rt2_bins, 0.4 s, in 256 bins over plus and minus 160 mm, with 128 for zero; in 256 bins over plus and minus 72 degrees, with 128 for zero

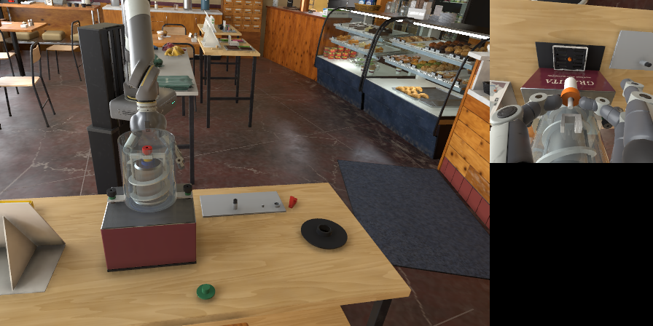R 311 -438 227, 9 -14 -99, 91 41 2, 27, tips 0 -27 158, 30 97 176, 0 23 159, -30 94 177. Base. Camera 800 -1384 787, -16 87 -47, 97 21 6

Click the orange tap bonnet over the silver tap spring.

0 128 128 120 128 128 128 234 128 128 128 128 128 128 128 128 128 128 128 128 128 128 128
